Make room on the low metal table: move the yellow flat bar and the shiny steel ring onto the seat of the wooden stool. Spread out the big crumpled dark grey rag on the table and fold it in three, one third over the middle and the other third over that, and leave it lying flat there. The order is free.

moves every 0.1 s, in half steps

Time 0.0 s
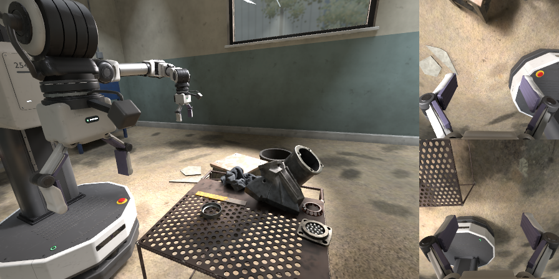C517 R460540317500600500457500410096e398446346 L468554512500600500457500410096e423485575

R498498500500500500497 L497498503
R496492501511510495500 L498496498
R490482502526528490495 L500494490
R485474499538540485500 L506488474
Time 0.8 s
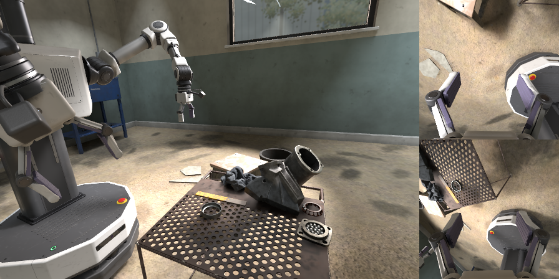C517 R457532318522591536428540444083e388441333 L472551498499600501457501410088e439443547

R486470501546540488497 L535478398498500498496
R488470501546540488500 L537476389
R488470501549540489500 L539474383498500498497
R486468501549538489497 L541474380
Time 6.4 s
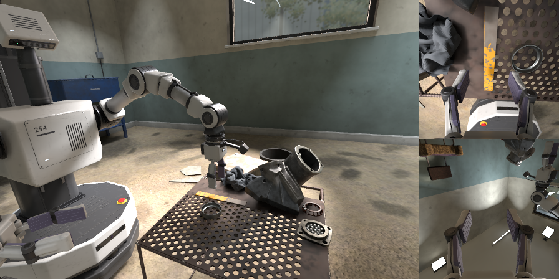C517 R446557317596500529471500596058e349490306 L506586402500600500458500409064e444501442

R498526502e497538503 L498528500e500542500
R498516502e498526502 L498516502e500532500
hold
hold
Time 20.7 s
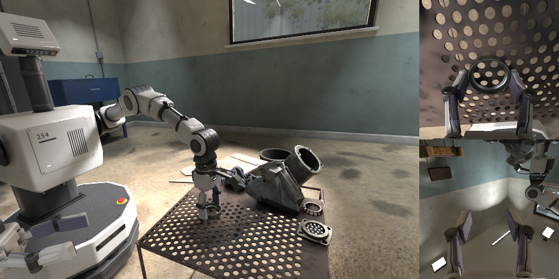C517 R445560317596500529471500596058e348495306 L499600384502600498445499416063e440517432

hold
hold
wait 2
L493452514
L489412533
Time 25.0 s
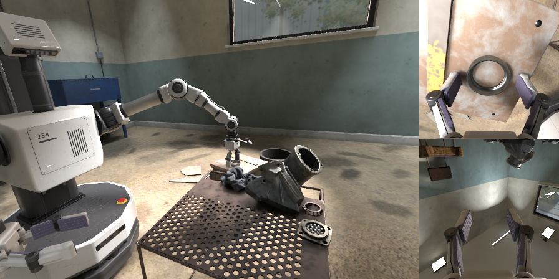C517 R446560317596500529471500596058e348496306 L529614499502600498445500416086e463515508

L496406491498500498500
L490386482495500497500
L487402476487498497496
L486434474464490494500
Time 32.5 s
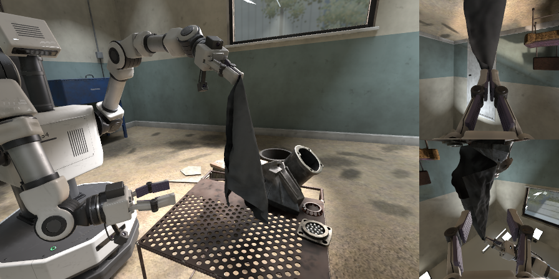C517 R475567357592500539461500592058e395495350 L519502371548547426585499553001e425477452

L498500502
hold
hold
hold
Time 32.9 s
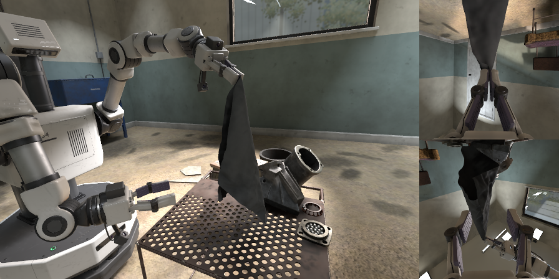C517 R475567357592500539461500592058e395495350 L519503371547547426585499553001e425477453

hold
R498498498
hold
hold
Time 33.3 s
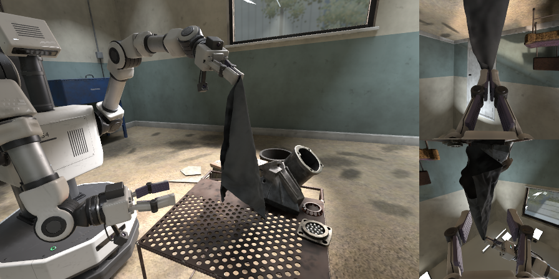C517 R475567357592500539461500592058e395495350 L519503371547547426585499553001e425477453

R500498500
hold
hold
R523506491502486500497
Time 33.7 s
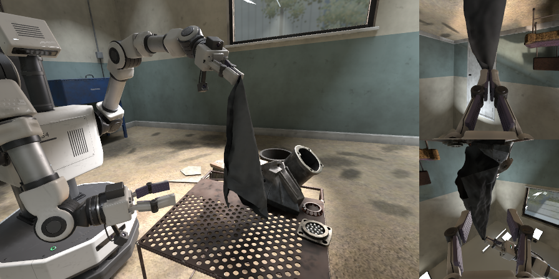C517 R475567356592500540460500592058e395495350 L519503371547547426585499553001e425477453

R547514481502474500496
R559520472503468497500
R560518474503466495500
R559518472505468493500
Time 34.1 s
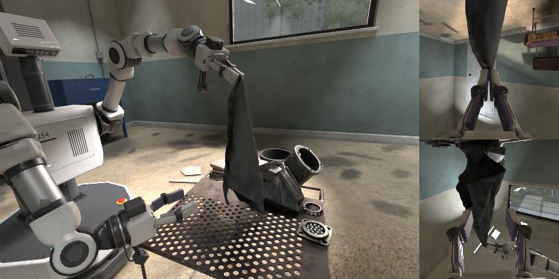C517 R488571351580497560440499580054e399508341 L519503371548547426585499553001e425477453

R557518473506470490496
R556518473510472488500
R552516476510474488500
R532510487507484492500
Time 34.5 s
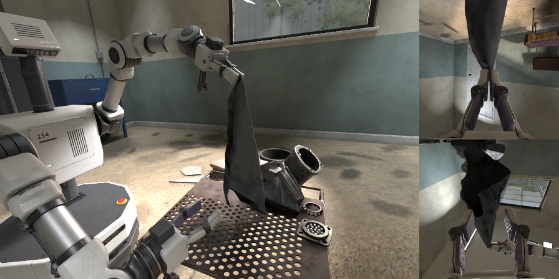C517 R499575346566488574425500567050e404534337 L519503371548547426585499553001e425477453

R511502495503494495500
hold
hold
hold
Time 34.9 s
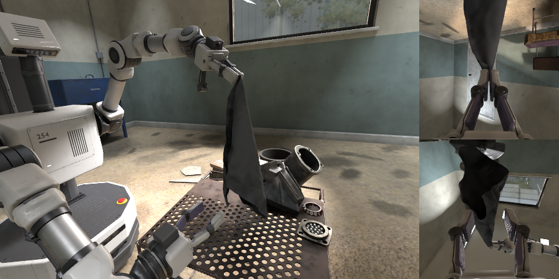C517 R499575346565486575425500566050e405540337 L519503371547547426585499553001e425477453

hold
hold
R499498504
hold
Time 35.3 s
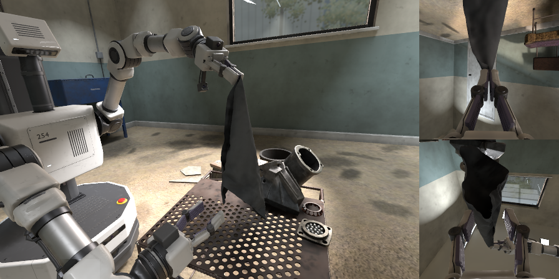C517 R500575346565486575425500566050e405540337 L519503371547547426585499553001e425477453

hold
hold
hold
hold
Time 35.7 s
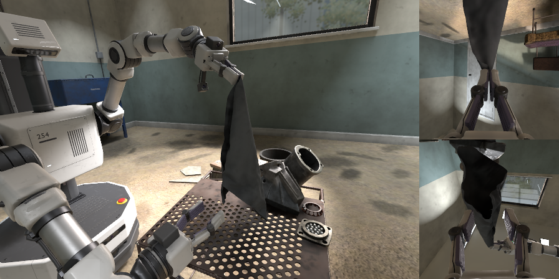C517 R500575346565486575425500566050e405540337 L519503371547547426585499553001e425477453

hold
hold
hold
hold
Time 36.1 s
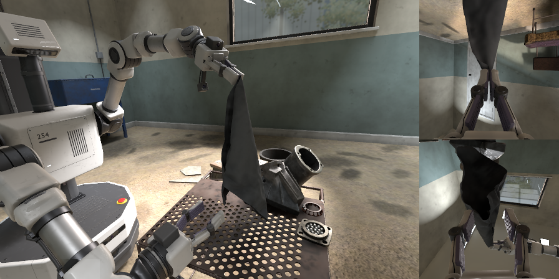C517 R500575346565486575425500566050e405540337 L519503371547547426585499553001e425477453

hold
hold
hold
hold
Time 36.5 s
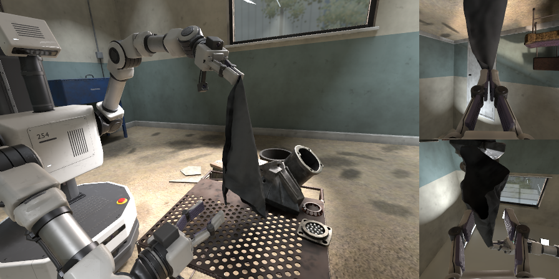C517 R500575346565486575425500566050e405540337 L519503371547547426585499553001e425477453

hold
hold
hold
hold
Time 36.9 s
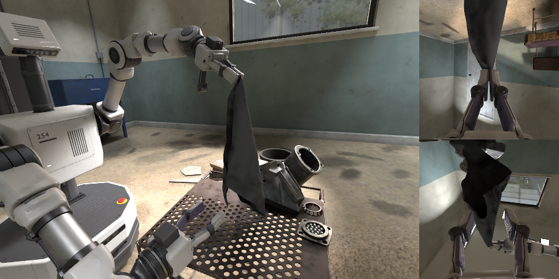C517 R500575346565486575425500566050e405540337 L519503371547547426585499553001e425477453

hold
hold
hold
hold
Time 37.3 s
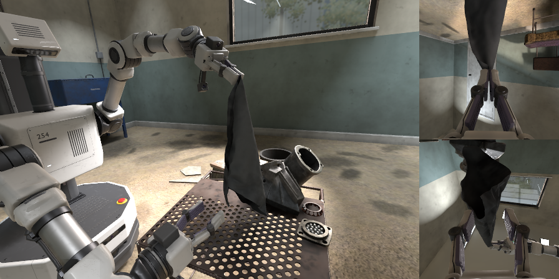C517 R500575346565486575425500566050e405540337 L519503371547547426585499553001e425477453

hold
hold
hold
hold
R518492516498502502506
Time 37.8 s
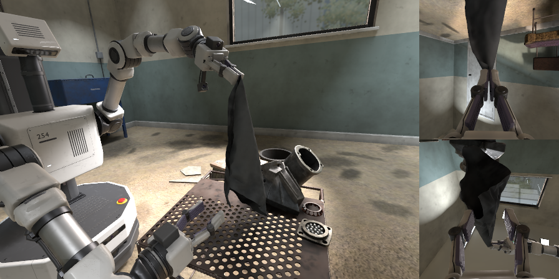C517 R500575346565487574425500566050e405540337 L519503371547547426585499553001e425477453

R538490533498504502500
R547488547
R541490546
R525494531
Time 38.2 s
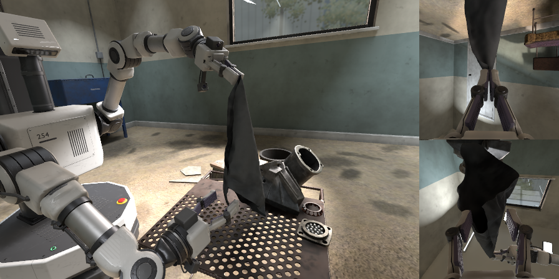C517 R509573355566488574426500567056e408543343 L519503371547547426585499553001e425477453

R509496512
hold
R498498500500500500460
R498498500500500500460
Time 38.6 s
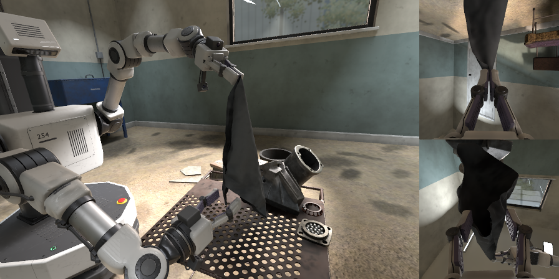C517 R509573355567488574426500567048e408544344 L519503371547547426585499553001e425477453

R498498500500500500460
R498496500500500500462
hold
hold
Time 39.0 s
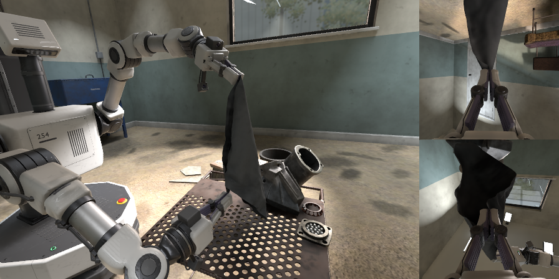C517 R510573355567488574426500567001e408544344 L519503371547547426585499553001e425477453

R497498503
hold
hold
hold
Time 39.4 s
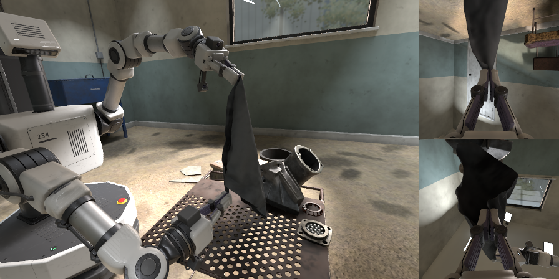C517 R509573355567488574426500567001e408544344 L519503371547547426585499553001e425477453

R488484476477508497500 L502500510494498510500
R479470451454516494500 L506504519490494519500
R474458440441518493500 L506506527487494523500
R475462442441516495500 L506508525487494523500
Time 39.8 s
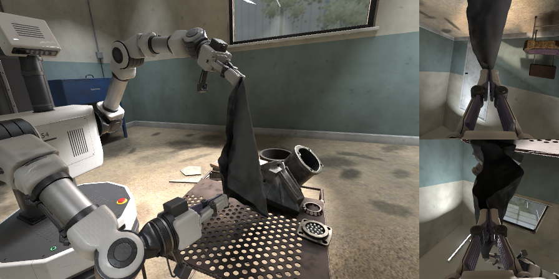C517 R506568346574506567433524571001e405527340 L520504374544547424582513556001e427477455

R476454438441516495500 L508514525487494523500
R474446438441518495500 L508518525487492523500
R476440438443518492500 L506520525486492521500
R477436442443516494500 L506522525486494521500
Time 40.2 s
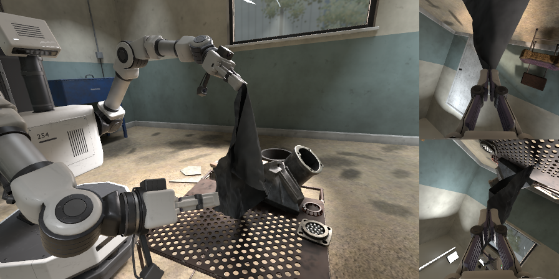C517 R501557333582526551444554563001e396507338 L522508379540547421576531557001e430477459

R482434449443516494500 L507528523489494523500
R484432456441518495500 L508534525487494523500
R487432462441518493500 L508538525487492523500
R491430469441518493500 L508538525487492523500
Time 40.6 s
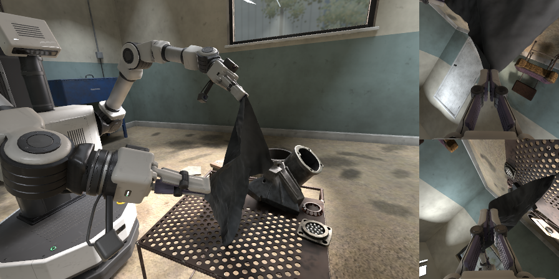C517 R498543323589538527454579541001e387491341 L524515384536546419566549557001e433478462

R495438479443518494500 L508542525489494523500
R499446488443520494500 L508548525489494523500
R501452494443520492500 L508552525487494523500
R502456498445518494500 L505550523486494521500
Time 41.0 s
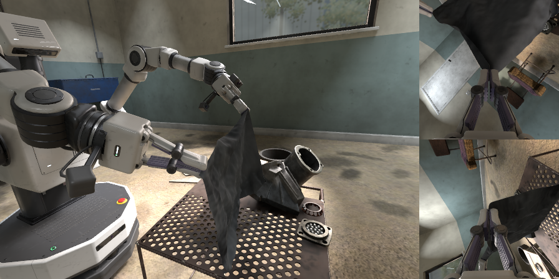C517 R498532320592539499462592512001e382480351 L526525389532544416554564555001e438481466

R502472500465510498500 L503532516493496514500
R500488502485504499500
hold
L496498499500500500500
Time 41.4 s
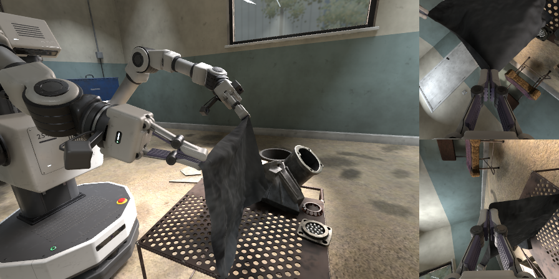C517 R498530320592538491462593503001e382478356 L526528390531544416551567554001e440482467

R498498500
L498498500
hold
hold
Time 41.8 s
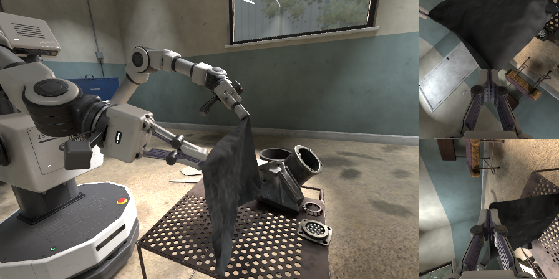C517 R498530320592538492462593503001e382478355 L526528390531544416551567554001e439482467

hold
hold
hold
hold
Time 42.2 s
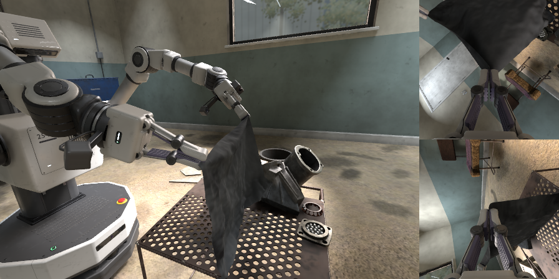C517 R498530320592538492462593503001e382478355 L526528390531544416551567554001e439482467

hold
hold
hold
hold
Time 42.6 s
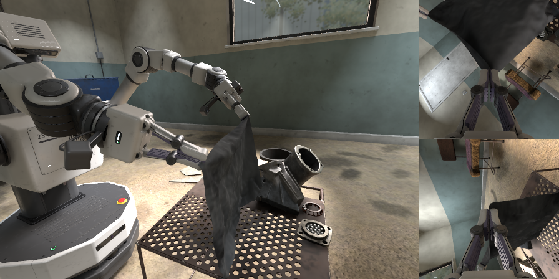C517 R498530320592538492462593503001e382478355 L526528390531544416551567554001e439482467

hold
hold
hold
hold
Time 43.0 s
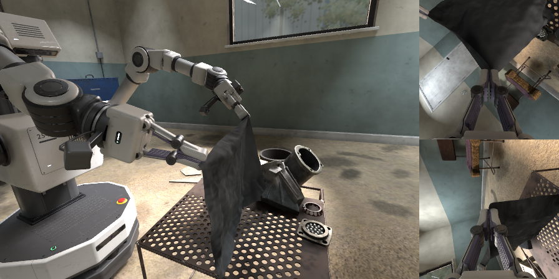C517 R498530320592538492462593503001e382478355 L526528390531544416551567554001e439482467

hold
hold
hold
hold
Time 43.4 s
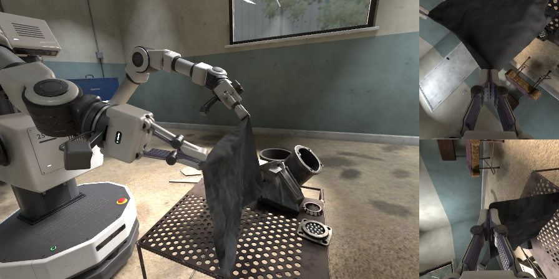C517 R498530320592538492462593503001e382478355 L526528390531544416551567554001e439482467

hold
hold
hold
hold
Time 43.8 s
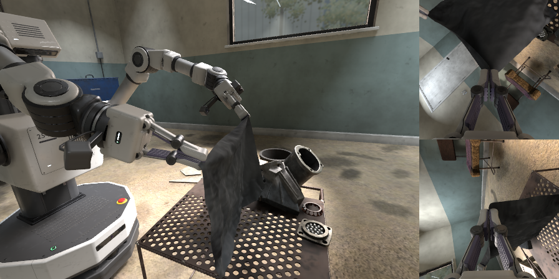C517 R498530320592538492462593503001e382478355 L526528390531544416551567554001e439482467

hold
hold
hold
hold
hold
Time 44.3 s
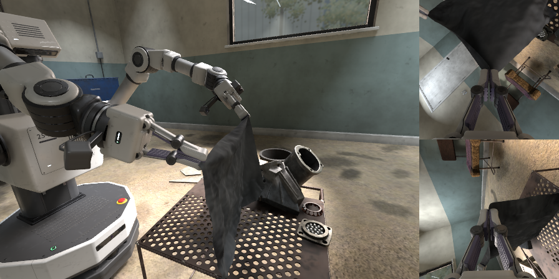C517 R498530320592538492462593503001e382478355 L526528390531544416551567554001e439482467

hold
hold
hold
hold
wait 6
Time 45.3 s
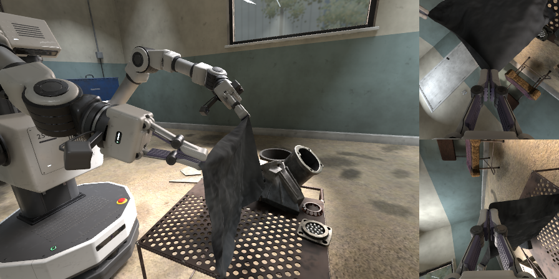C517 R498530320592538492462593503001e382478355 L526528390531544416551567554001e439482467

R511502493 L511500495
R524504487500502498500 L524502488498498500500
R531506485 L533506484
R531502485 L531504485
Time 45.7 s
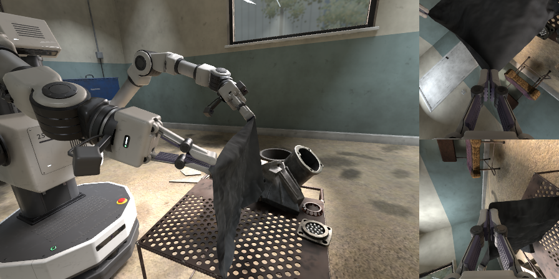C517 R502531318592537491463593504001e385481354 L530529388532544416550568554001e443487465

R529500485500502498500 L529500485498498498500
R531502485 L529500485
R531502485 L529504485
R524504488500500498500 L524506488
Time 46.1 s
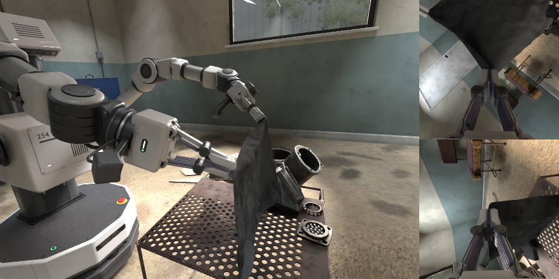C517 R509532315592537490463593504001e390488352 L537530385532543416550568554001e448494463

R491516504 L493516504
R454526523 L456526522
R428536535500500500500 L428536535502500500500
R418548537501500504500 L418548539
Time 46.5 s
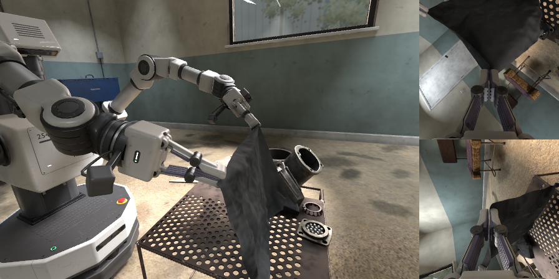C517 R503537318593536490464593504001e387483353 L531535388533543416550568554001e444488465

R417558539499498506500 L415554540504502501500
R413558542 L413556542505502503500
R414556546501498504500 L413554542505502503500
R416556547501498504500 L416554545505502503500
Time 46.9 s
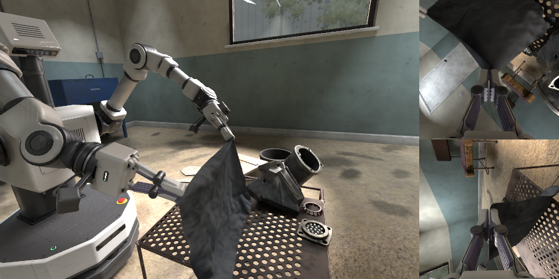C517 R485549326592539491461592504001e381476357 L514547396532545417550567555001e436478469

R421560552501496506500 L421558550505502503500
R427566557500492508500 L426564553507504503500
R434572562500490508500 L431570558507504503500
R440574563502488508500 L437570559507504505500
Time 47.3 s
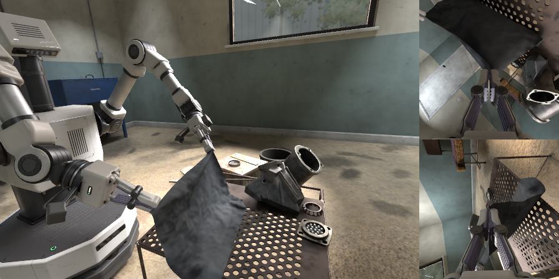C517 R471562337590542494458591502001e380474361 L498559407531548418550565557001e434475476

R443574566502488508500 L442572562507502505500
R445574567500488508500 L444574564509502504500
R447574567500486510500 L446572563509504504500
R449576565501484512500 L448572561509504504500
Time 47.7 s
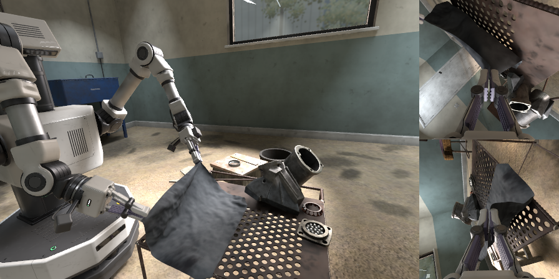C517 R460577350588547501453588499001e387479368 L487574420529553420549563560001e439477486

R450574560501484512500 L451572556511504504500
R453572556500486510500 L453572554511504504500
R458564548500488508500 L457562544509504504500
R465552536500488508500 L463550535509502504500
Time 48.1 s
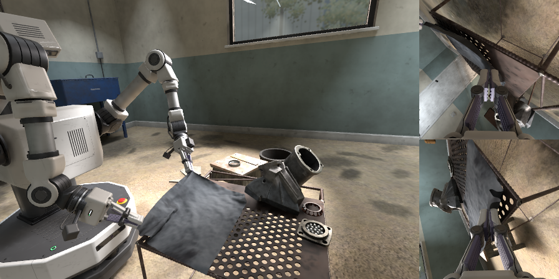C517 R450592361584554509447584494001e395486373 L478589431525558423549561562001e446484497

R475536524499490506500 L474534522507502503500
R483520514501492504500 L482520512504502501500
R491508506500494502500 L491508506
hold
